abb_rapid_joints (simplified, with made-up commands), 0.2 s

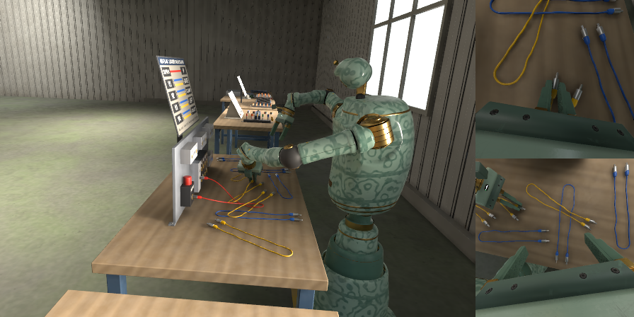R joints 9 100 5 138 112 -78 50, 387 -324 1068, 38 15 -91, 38 -93 0, 110. L joints 76 1 -85 57 119 -71 -39, 503 -127 882, -15 -57 -80, -97 26 0, 13. Torso joints 331. Base. Camera 494 1472 1429, 5 -96 -27, -100 -6 4
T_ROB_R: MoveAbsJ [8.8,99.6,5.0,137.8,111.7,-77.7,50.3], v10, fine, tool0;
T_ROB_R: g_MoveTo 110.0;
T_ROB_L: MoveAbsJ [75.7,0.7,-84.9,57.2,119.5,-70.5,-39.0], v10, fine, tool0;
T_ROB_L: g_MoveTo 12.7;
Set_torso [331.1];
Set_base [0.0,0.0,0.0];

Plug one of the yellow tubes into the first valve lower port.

T_ROB_R: MoveAbsJ [8.5,99.7,5.1,137.7,111.6,-77.6,50.3], v10, fine, tool0;
T_ROB_L: MoveAbsJ [78.3,3.2,-85.4,62.6,118.1,-68.9,-31.9], v150, fine, tool0;
T_ROB_L: g_MoveTo 0.0;
Set_base [0.1,0.0,0.0];
